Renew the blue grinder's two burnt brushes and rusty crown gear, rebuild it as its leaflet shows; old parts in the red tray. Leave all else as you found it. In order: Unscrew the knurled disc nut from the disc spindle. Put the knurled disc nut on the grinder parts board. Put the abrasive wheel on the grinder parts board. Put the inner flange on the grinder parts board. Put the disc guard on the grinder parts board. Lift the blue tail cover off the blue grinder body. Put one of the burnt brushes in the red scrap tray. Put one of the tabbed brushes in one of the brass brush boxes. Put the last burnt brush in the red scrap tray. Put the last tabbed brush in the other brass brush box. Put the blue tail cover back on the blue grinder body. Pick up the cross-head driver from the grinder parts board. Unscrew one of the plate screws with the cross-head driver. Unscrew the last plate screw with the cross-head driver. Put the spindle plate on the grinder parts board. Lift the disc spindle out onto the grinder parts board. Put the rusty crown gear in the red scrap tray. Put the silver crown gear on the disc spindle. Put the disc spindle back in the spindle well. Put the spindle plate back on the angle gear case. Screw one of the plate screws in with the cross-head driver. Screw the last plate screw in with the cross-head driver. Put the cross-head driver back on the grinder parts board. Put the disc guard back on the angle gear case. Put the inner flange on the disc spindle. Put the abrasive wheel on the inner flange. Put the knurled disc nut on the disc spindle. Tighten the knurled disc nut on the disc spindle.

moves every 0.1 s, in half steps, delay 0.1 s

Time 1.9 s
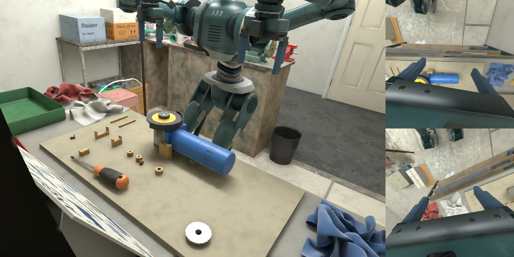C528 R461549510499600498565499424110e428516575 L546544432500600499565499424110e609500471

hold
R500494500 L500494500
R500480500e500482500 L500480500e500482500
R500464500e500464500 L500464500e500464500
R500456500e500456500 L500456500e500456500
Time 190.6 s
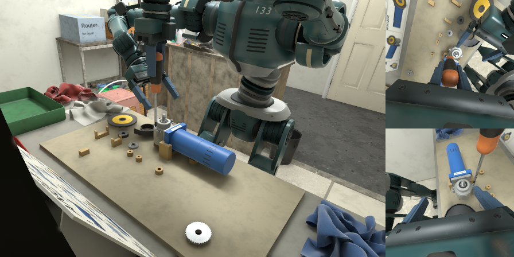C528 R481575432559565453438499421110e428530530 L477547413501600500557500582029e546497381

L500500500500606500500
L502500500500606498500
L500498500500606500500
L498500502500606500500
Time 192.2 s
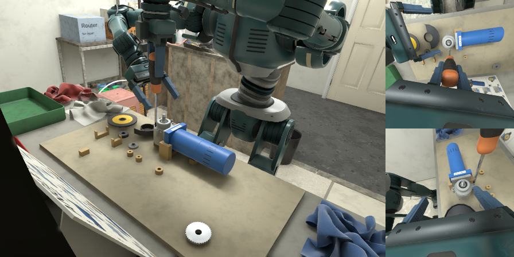C528 R481575432559565453438499421110e428530531 L478548413500600499552499415029e544504380

L500512500500494500500
L500508500500456500500
L498506500500416500500
L500504500500398500500
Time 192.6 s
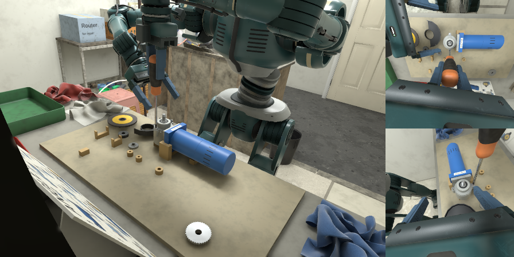C528 R481575432559565453438499421110e428530531 L478549413500600499577499436029e544504380

L500504500500394502500
L500504500500394502500e504482501
L498504500500394500500
L498504500500392500500
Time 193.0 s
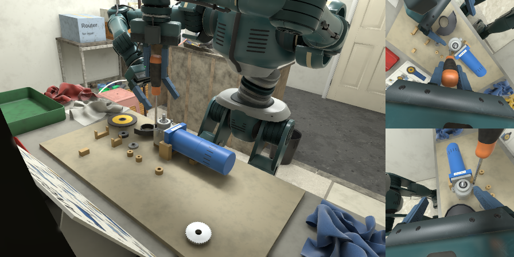C528 R481575432559565453438499421110e428530530 L478549413501600499600499500029e545502380

L498504500500392500500
L500504500500392502500
L500504500500394502500
L498504500500394500500
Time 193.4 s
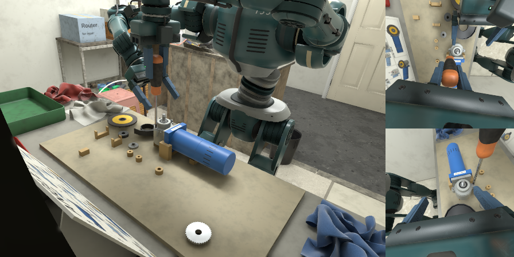C528 R481575432559565453438499421110e428530530 L477549413501600500562499579029e546498381

L498504500500394500500
L500504502500394500500
L500504502500392502500
L498504500500392502500e503478508
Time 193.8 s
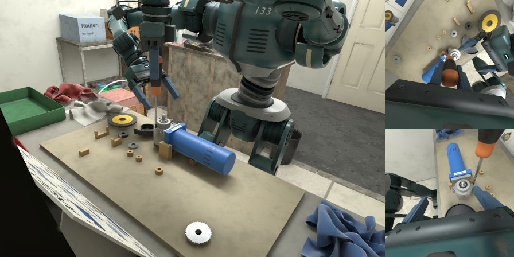C528 R481575432559565453438499421110e428530530 L477549413501600501486500599029e546495382

L498504500500394500500
L498504500500394500500
L500504500500392502500
L500504500500392502500
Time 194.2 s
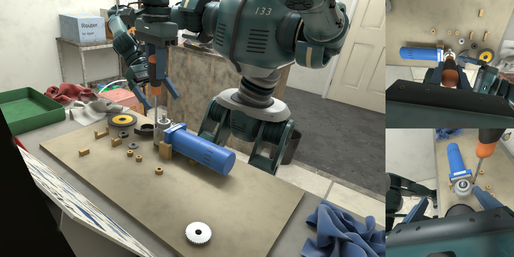C528 R481575432559565453438499421110e428530531 L477549412500600501419500559029e547490384

L498504500500392500500
L498504500500394500500
L500504500500394502500
L500504500500392502500
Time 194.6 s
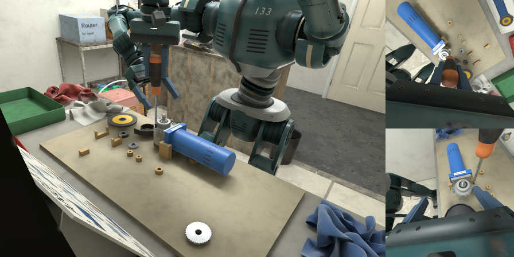C528 R481575432559565453438499421110e428530531 L478549412499600501401500483029e547486386

L500504500500400500500
L498504500500438500500
L498504500500478500500
hold
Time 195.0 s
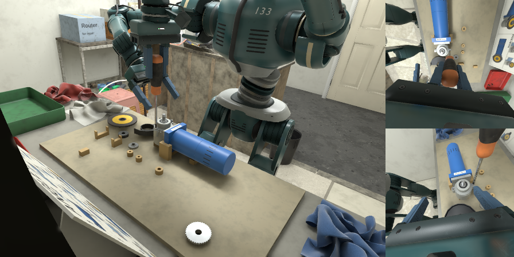C528 R481575432559565453438499421110e428530531 L478549412499600500420500440029e547483388

hold
L500494500
L498488500500506502500
L498488500500544502500
L500494500500584500500e499512492
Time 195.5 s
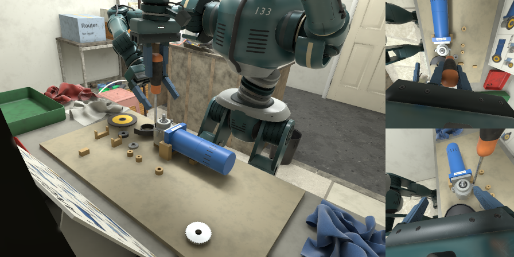C528 R481575432559565453438499421110e428530531 L477547412499600500417499445029e548483388

L500498498500602498500
L500498498500606500500
L500500500500606500500
L500500502500604500500
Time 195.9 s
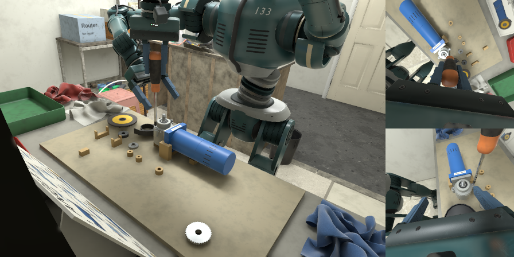C528 R481575432559565453438499421110e428530531 L477547412500600501402499518029e547488385

L500500500500604500500
L500500500500606500500
L500500500500606500500
L500500502500606500500
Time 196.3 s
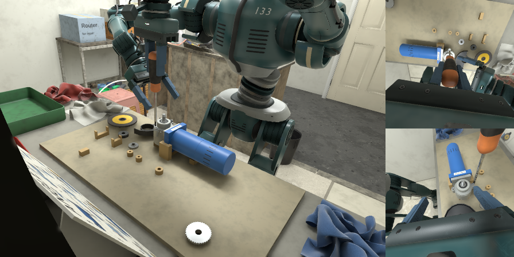C528 R481575432559565453438499421110e428530531 L477547413501600501444500583029e546493383

L500500502500606500500
L500500500500606500500
L502500500500606500500e499512494
L502500500500606500500
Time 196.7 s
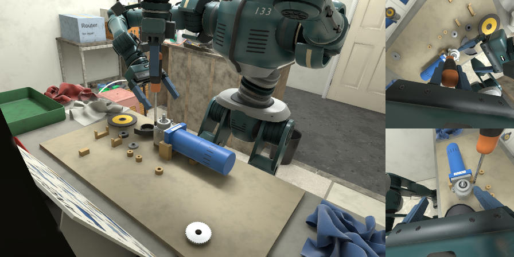C528 R481575432559565453438499421110e428530531 L477547413501600500521500598029e546496382

L500500500500606500500
L500500500500606500500
L502500500500606500500
L502500500500606500500
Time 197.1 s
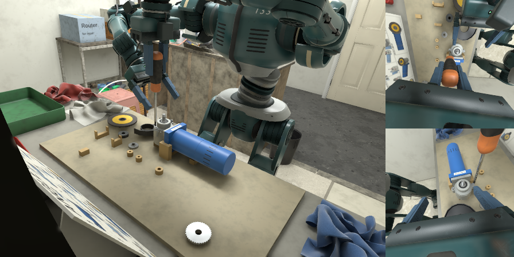C528 R481575432559565453438499421110e428530531 L477547413501600499579500561029e545499381

L500498500500606498500
L500498500500606498500
L500500502500606500500
L500500502500606500500
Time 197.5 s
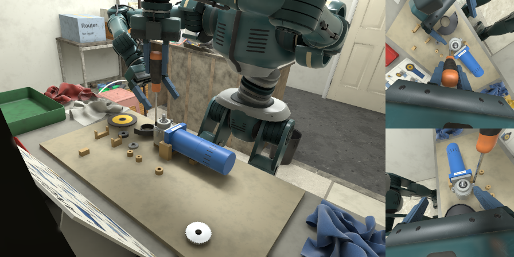C528 R481575432559565453438499421110e428530530 L478547413501600499597499476029e545503380

L500500500500606500500
L498500498500598500500
L500500498500560500500
L500500500500522500500
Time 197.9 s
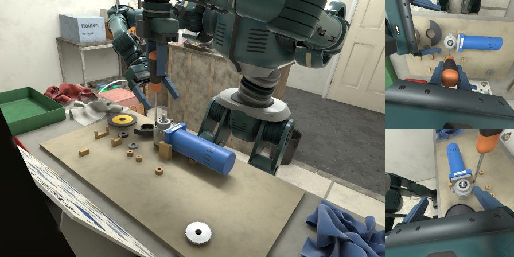C528 R481575432559565453438499421110e428530530 L478547413499600499556499417029e544505380

hold
hold
L500502500
L502506502
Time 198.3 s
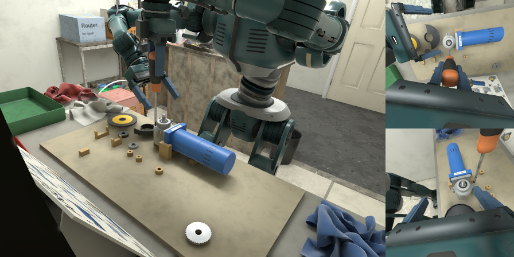C528 R481575432559565453438499421110e428530530 L478547413499600499552499415029e544505380

L502510500
L500512498500492500500
L500508498500456500500e504492499
L500504500500416500500
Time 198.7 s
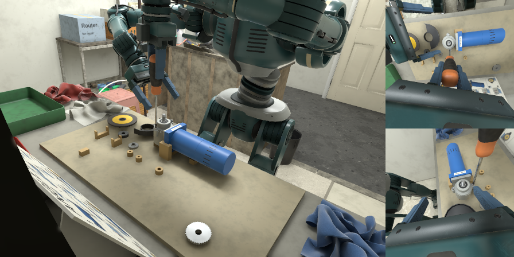C528 R481575432559565453438499421110e428530530 L478549413499600499557499418029e544506380

L500504500500396500500
L500502500500394500500
L500504500500394500500
L500504500500394500500
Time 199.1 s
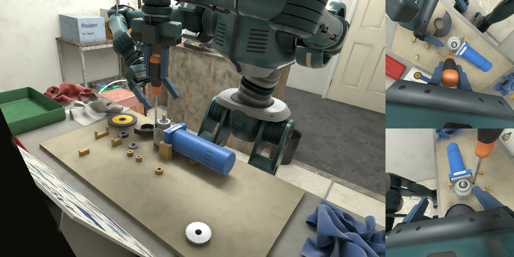C528 R481575432559565453438499421110e428530530 L478549413500600499600500490029e545503380

L500504500500394500500
L500504500500394500500
L500502500500394500500
L500502500500394500500
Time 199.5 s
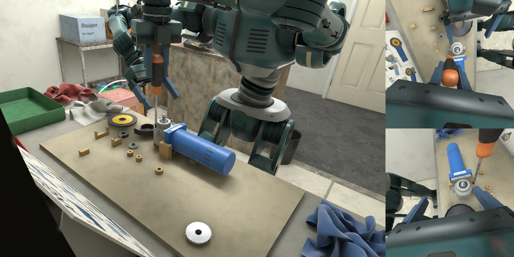C528 R481575432559565453438499421110e428530531 L478549413501600499576500565029e545500380

L500502500500394500500e501480506
L500502500500394500500
L498502500500394500500
L498502500500394500500
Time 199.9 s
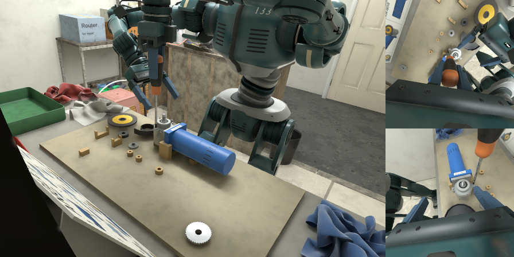C528 R481575432559565453438499421110e428530531 L477549413501600500506500600029e546496381

L500502500500394500500
L500502500500394500500
L500502500500396500500
L498502500500394500500
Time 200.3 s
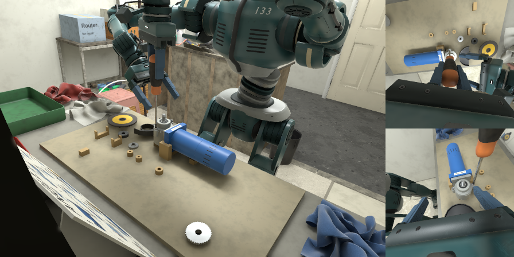C528 R481575432559565453438499421110e428530531 L477549412500600501432499574029e546493383

L500502500500394500500e503476510
L500504500500394500500
L500504500500394500500
L500502500500394500500
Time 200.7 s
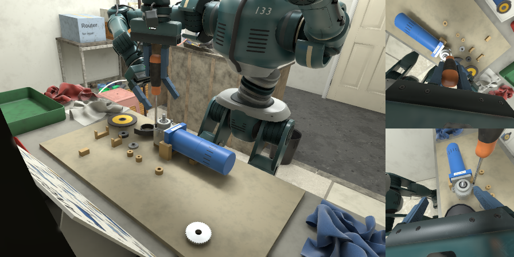C528 R481575432559565453438499421110e428530531 L478549412499600501400499502029e547488385

L500502500500396500500
L498502500500402500500
L498502500500438500500
hold
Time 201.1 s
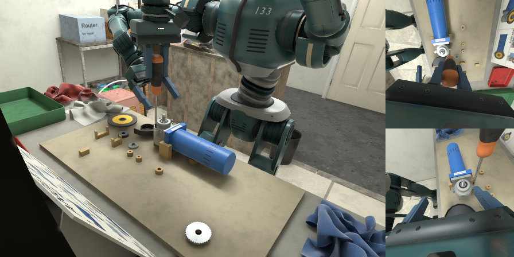C528 R481575432559565453438499421110e428530530 L478549412499600501420500440029e547484387

hold
hold
L500494500
L500486500500508500500
L500486500500546500500
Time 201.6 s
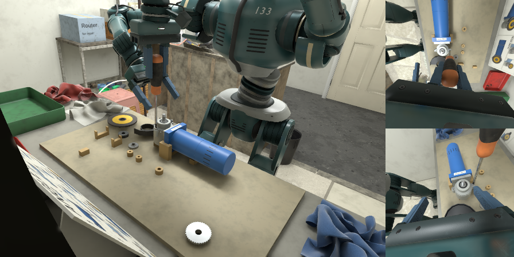C528 R481575432559565453438499421110e428530530 L478548412499600501420500440029e548484387

L500494500500584500500
L500500500500602500500
L500500500500606500500
L500500500500604500500
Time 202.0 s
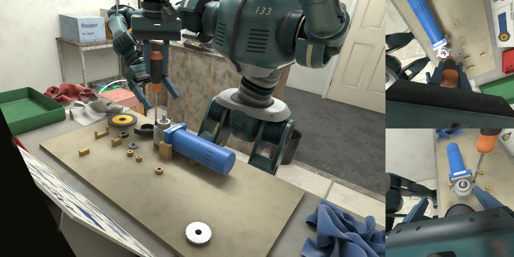C528 R481575432559565453438499421110e428530531 L478547412500600501400500498029e547488385

L498500500500604502500
L500500500500606502500
L500500502500606500500
L500500500500606500500
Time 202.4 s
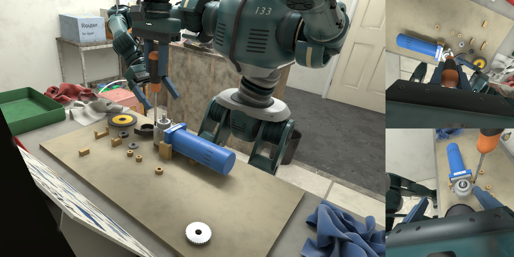C528 R481575432559565453438499421110e428530531 L477547412500600501429499570029e546493383

L500500500500606500500e497512496
L502500500500606500500
L500498500500606500500
L500498500500606500500
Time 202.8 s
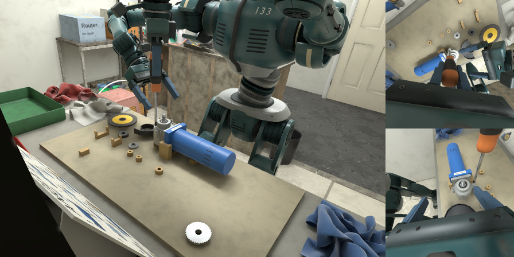C528 R481575432559565453438499421110e428530531 L477547413501600501491499600029e546495382

L500500500500606500500
L500500500500606500500
L502500500500606500500
L500500500500606500500
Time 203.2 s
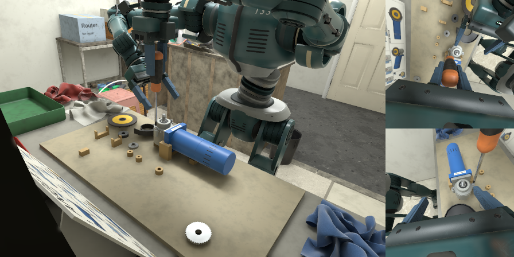C528 R481575432559565453438499421110e428530531 L477547413501600500572499569029e545500381

L500500500500606500500
L500500500500606500500
L500500500500606500500
L500500500500606500500
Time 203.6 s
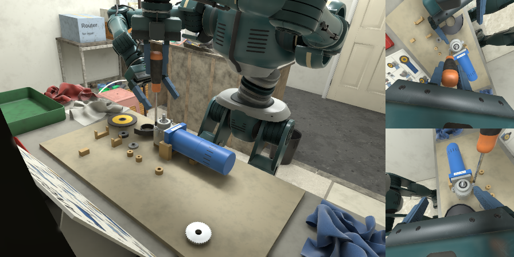C528 R481575432559565453438499421110e428530531 L478547413500600499600499495029e545503380

L500500500500606500500
L500498502500604500500
L500500500500598500500
L500500500500562500500
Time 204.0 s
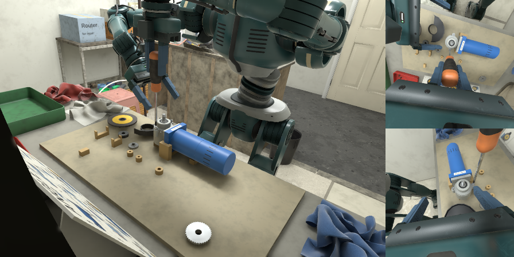C528 R481575432559565453438499421110e428530531 L478547413500600499567500426029e544506380

L500500500500522500500
hold
hold
L500502500
L500504500
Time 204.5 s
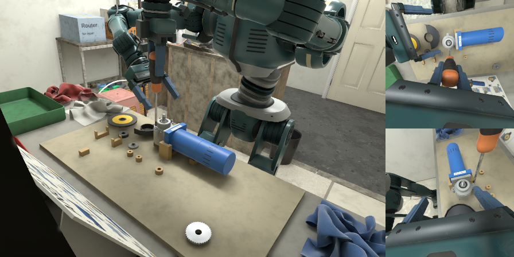C528 R481575432559565453438499421110e428530531 L478547413499600499552500415029e544506380

L498510500
L498512500500494500500
L500508500500456500500e502492500
L500504500500416500500
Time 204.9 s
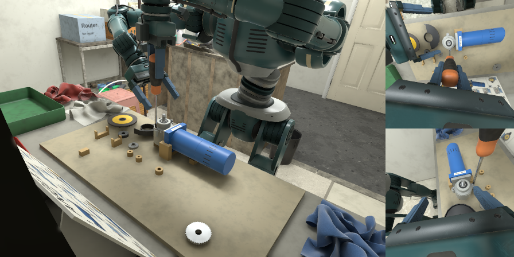C528 R481575432559565453438499421110e428530531 L478549413500600499557499418029e544506380

L500502500500398500500
L500502500500394500500
L500502500500394500500
L500502500500394500500
